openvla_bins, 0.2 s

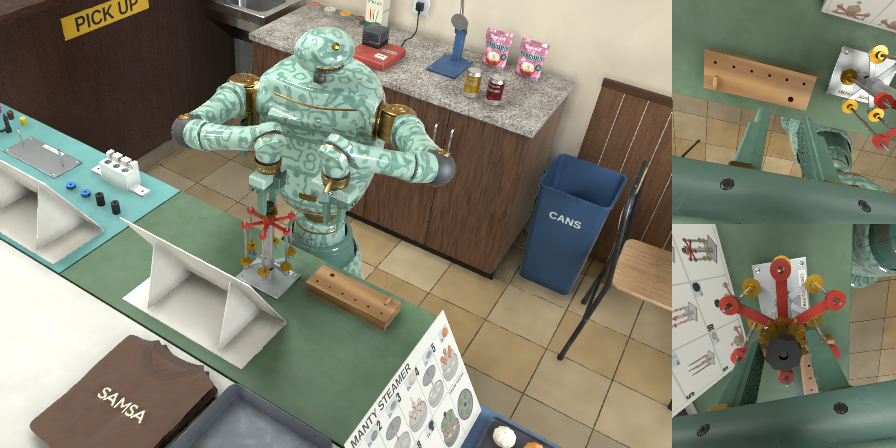R -181 -50 1761, -7 76 64, 47 -54 70, 42. L -7 -6 1682, -5 78 63, -84 -37 39, 28. Base. Camera 1356, 6 -77 -63

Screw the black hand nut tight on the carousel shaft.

129 129 128 127 134 131 4 128 128 128 128 128 128 65 128 128 128
